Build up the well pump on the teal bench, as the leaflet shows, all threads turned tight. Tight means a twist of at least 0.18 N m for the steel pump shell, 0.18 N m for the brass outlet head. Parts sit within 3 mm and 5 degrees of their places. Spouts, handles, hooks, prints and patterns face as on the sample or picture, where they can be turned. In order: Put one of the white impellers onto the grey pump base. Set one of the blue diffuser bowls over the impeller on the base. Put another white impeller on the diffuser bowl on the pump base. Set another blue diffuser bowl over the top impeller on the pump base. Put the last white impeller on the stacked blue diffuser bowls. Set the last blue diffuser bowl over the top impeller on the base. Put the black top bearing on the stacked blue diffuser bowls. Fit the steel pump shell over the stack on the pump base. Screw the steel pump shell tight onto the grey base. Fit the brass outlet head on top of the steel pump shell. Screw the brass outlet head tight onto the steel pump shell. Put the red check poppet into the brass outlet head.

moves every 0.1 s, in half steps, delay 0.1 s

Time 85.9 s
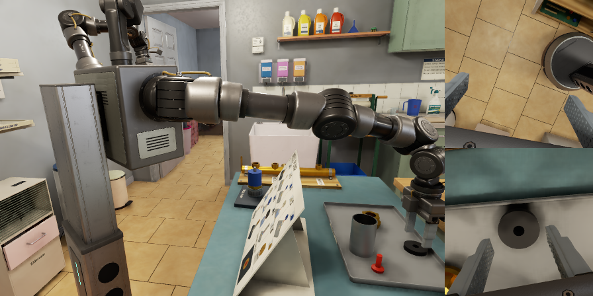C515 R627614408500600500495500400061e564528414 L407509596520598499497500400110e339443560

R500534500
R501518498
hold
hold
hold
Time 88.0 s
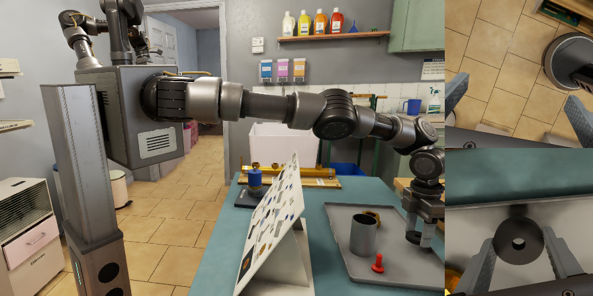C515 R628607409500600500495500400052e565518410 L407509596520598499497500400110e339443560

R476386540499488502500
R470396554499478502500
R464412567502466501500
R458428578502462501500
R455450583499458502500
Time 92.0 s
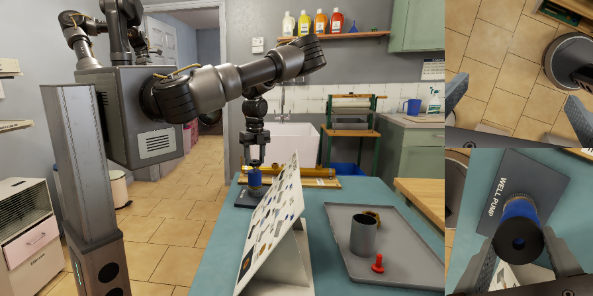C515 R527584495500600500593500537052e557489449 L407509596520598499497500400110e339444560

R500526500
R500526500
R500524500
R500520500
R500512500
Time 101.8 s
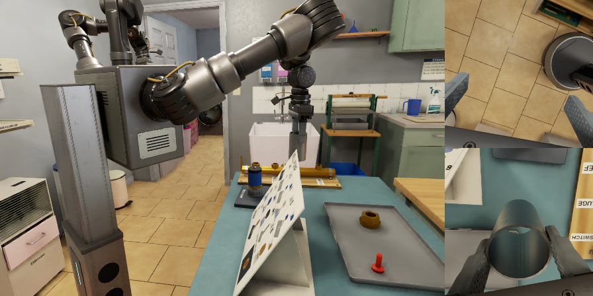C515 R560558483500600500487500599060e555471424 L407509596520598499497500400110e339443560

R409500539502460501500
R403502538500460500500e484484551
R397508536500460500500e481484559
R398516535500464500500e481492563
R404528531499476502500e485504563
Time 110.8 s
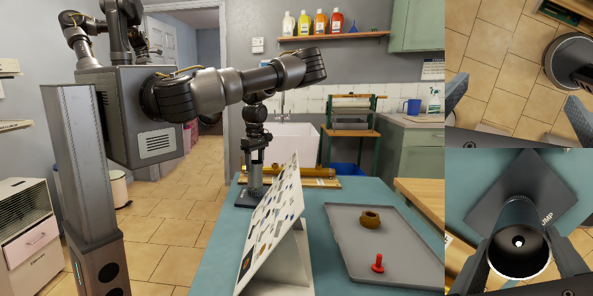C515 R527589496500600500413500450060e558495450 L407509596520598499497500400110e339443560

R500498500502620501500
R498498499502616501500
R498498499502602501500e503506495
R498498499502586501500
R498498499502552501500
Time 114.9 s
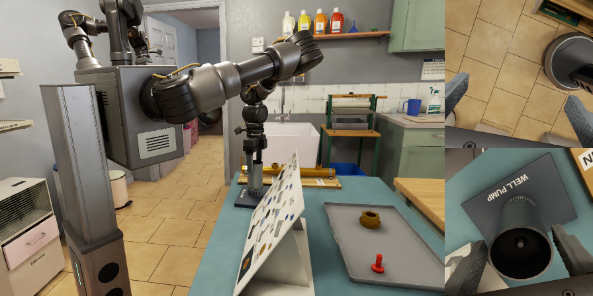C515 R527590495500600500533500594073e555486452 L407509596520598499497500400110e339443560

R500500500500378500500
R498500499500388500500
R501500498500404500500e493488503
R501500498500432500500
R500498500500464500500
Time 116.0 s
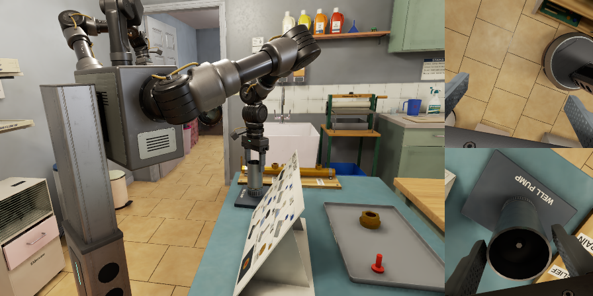C515 R527589495500600500446500584063e553483453 L407509596520598499497500400110e339444560

R500500500500560500500
R500500500500590500500
R500500500499608502500
R500500500499618502500e504508498
R501500498499622502500
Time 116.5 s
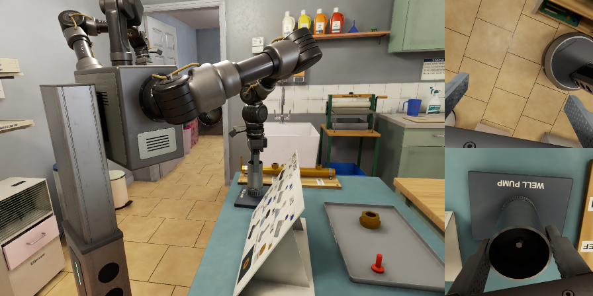C515 R527589495500600501517499599060e554485452 L407509596520598499497500400110e339444560

R501500498499622502500
R501500498499620502500e505510496
R501500498499620502500
R501500498499622502500
R501500498499620502500e505510496
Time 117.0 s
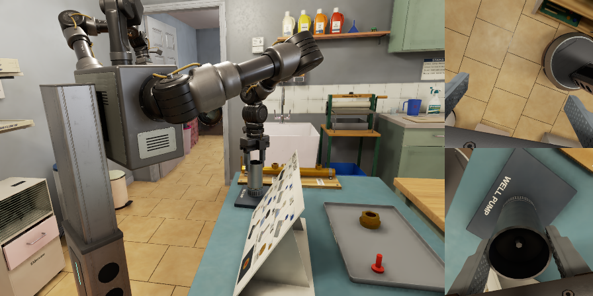C515 R527590496500600500593500536060e555488452 L407509596520598499497500400110e339443560

R499500497499622502500
R499500497499620502500
R499500497499620502500e506512494
R499500497499620502500
R498500499499620502500e506508494
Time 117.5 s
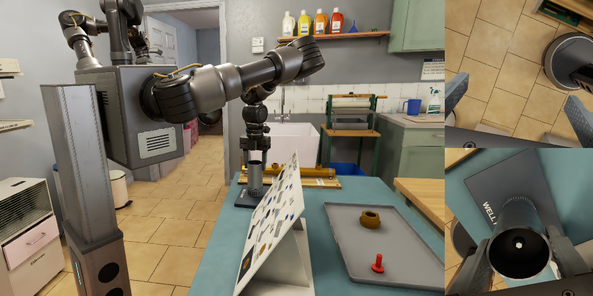C515 R527590496500600500580500440060e556490451 L407509596520598499497500400110e339443560

R498500499499622502500
R498500499501620503500e503508495
R498500499502620501500
R498502499502622501500
R498500499502622501500e502510497
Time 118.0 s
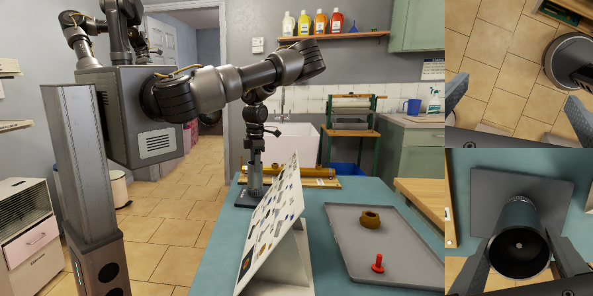C515 R527590495500600500489500401060e557493450 L407509596520598499496500400110e339443560

R498500499502622501500
R497500501500620500500
R497500501500620500500
R497500501500620500500e504508498
R497502501500620500500
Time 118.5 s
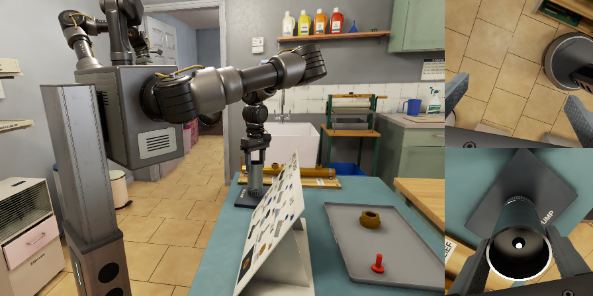C515 R527590495500600500409500458060e558495450 L407509596520598499497500400110e339443560

R499502502500620500500
R499500502500618500500e501506498
R499500502500604500500
R500500500500586500500
R500500500500552500500
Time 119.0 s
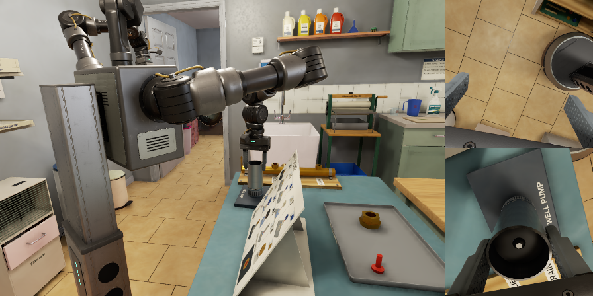C515 R527590495500600500411500546060e559497449 L407509596520598499496500400110e339444560

hold
hold
hold
R500500500500500500512
hold
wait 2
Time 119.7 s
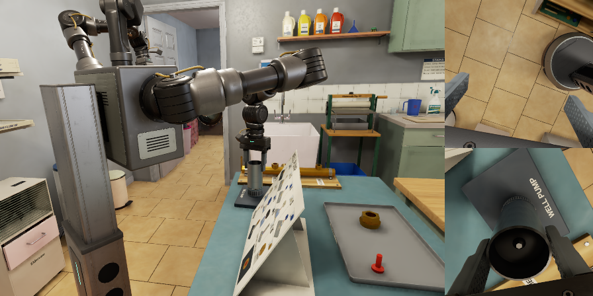C515 R527590495500600500416500554070e559497449 L407509596520598499497500400110e339444560

hold
R500500500
R500500500500484500500
R500500500500456500500
R500500500500424500500
R500500500500400500500e499490502
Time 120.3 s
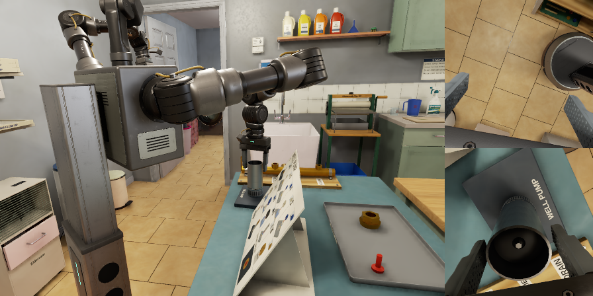C515 R527590495500600500408500538072e559497449 L407509596520598499497500400110e339444560

R500500500500384500500
R500500500500380500500
R500500500500380500500e495486504
R500500500502380501500
R500500500502378501500
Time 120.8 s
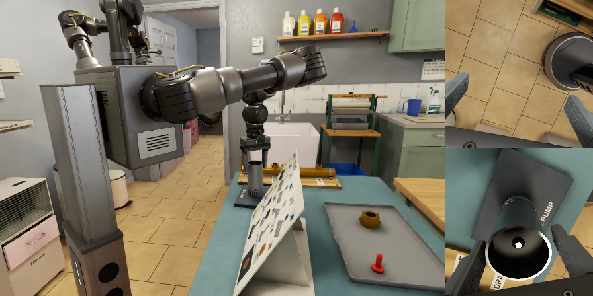C515 R527590495500600500416500445072e558494450 L407509596520598499497500400110e339444560

R500500500500378500500
R500500500501380498500e493486508
R500500500501380498500
R500498500500378500500
R500498500500380500500
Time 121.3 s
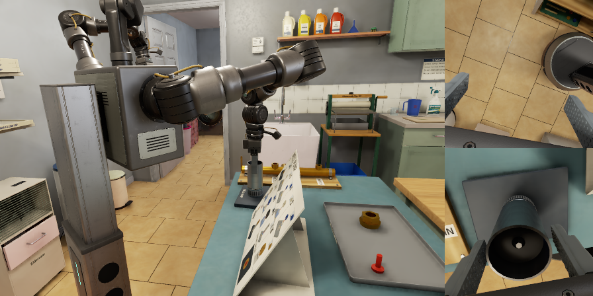C515 R527590496500600500504500400072e557492451 L407509596520598499497500400110e339444560

R500500500500380500500e500490500
R501500498502380501500
R500500500500380500500e496486502
R500500500500378500500
R500500500500378500500
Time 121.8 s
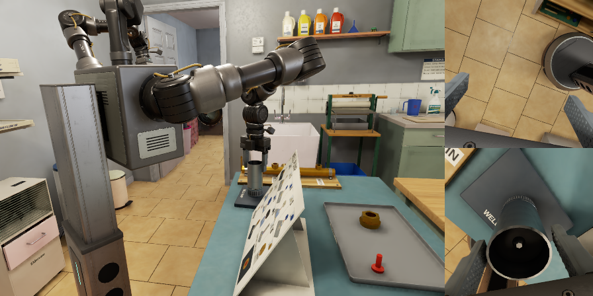C515 R527590495500600500587500451072e556490451 L407509596520598499497500400110e339444560

R500498500502378501500e497490501
R500500500500380500500
R500500500500380500500
R500500500500380500500e495490504
R500500500502380501500
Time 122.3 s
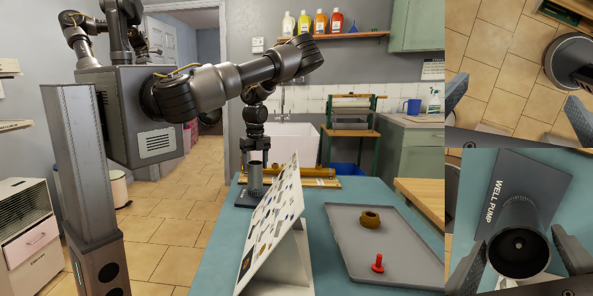C515 R527590496500600500587500550072e555488452 L407509596520598499497500400110e339443560

R500500500502378501500e493484503
R500500500502378501500
R500498500500380500500
R500500500500380500500
R500500500501388498500
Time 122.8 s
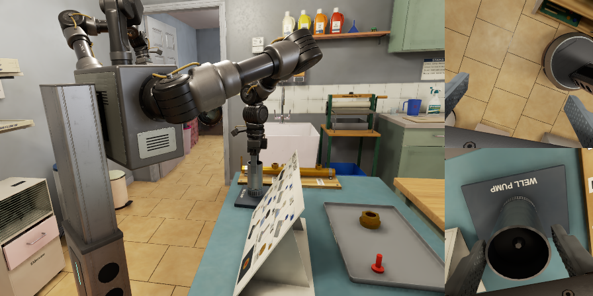C515 R527590496499600500503500600072e554485453 L407509596520598499497500400110e339443560

R500500500500402500500e495490504
R500500500500432500500
R500500500500466500500
hold
hold
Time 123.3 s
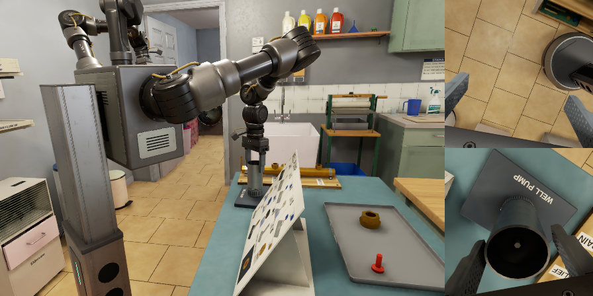C515 R527590496500600500445500584072e553484454 L407509596520598499497500400110e339443560

R501500498500500500500
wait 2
R500498500500500500480
R501498498500504500500
R501500498500528500500
R499500497500556500500
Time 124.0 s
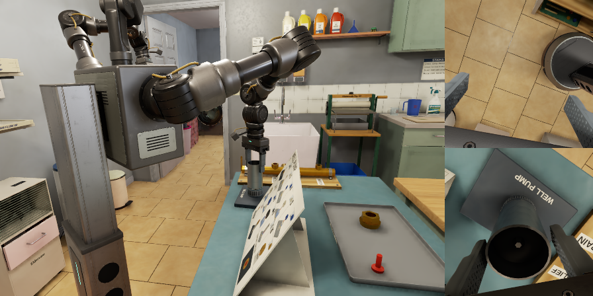C515 R527590495500600500447500585060e553484453 L407509596520598499497500400110e339443560

R498500499500584500500e501502498
R498500499500602500500
R500502500500610500500
R500500500500612500500
R500500500500612500500e505510496
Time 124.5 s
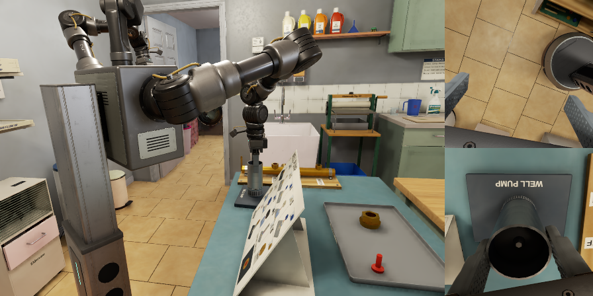C515 R527590495500600500522500598060e555486452 L407509596520598499497500400110e339444560

R500500500500612500500
R500502500500612500500
R500502500500612500500e504508498
R500502500499612502500
R500502500499612502500
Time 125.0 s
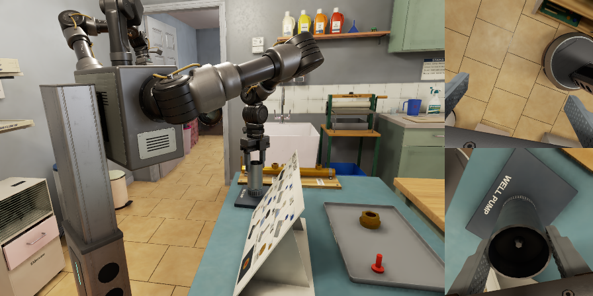C515 R527590495500600500592500539060e555488452 L407509596520598499497500400110e339444560

R500502500499614502500
R500502500499612502500e504508498
R500502500499612502500
R500502500499612502500
R500502500499612502500
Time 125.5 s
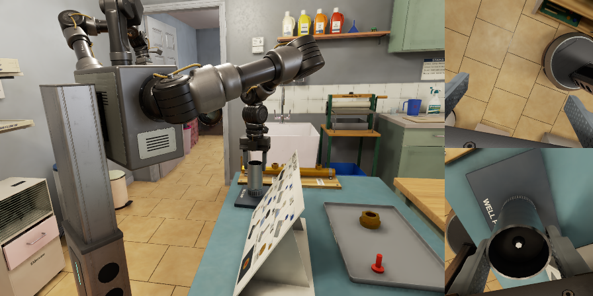C515 R527590495500600500585500447060e556490451 L407509596520598499497500400110e339444560

R500502500499610502500e504508498
R500502500499598502500
R500500500499584502500
R500500500499574502500
R500500500499572502500
